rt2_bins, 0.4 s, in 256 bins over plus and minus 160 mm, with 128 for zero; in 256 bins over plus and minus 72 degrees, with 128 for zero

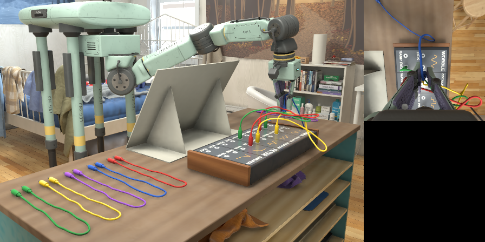R 850 145 135, 1 19 -98, 100 -1 1, 10. Base. Camera 1338 -927 368, -64 73 -24, 76 65 0

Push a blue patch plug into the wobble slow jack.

0 126 129 112 127 129 129 244 128 128 128
